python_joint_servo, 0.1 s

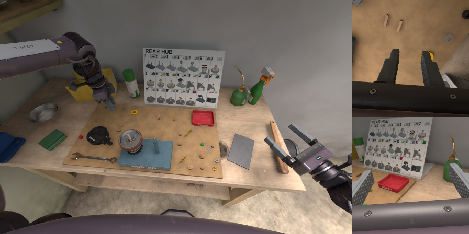R joints 37 107 -100 124 54 23 -109, 415 -333 215, 86 51 0, 51 -86 0, 110. L joints 113 45 -129 76 -68 25 48, 568 338 141, 2 -10 -100, 95 30 -1, 31. Torso joints 797. Base. Camera 131 5 622, 63 5 -78, 8 -100 0
right.servo_j([0.653, 1.863, -1.748, 2.172, 0.934, 0.409, -1.897])
right.gripper.move(0.110)
left.servo_j([1.975, 0.786, -2.247, 1.330, -1.189, 0.436, 0.838])
left.gripper.move(0.031)
torso.move(0.797)
base.move(0.000, 0.000, 0.000)

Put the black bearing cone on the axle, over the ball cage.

right.servo_j([0.653, 1.862, -1.748, 2.172, 0.935, 0.410, -1.897])
left.servo_j([1.855, 0.742, -2.204, 1.125, -1.144, 0.439, 1.014])
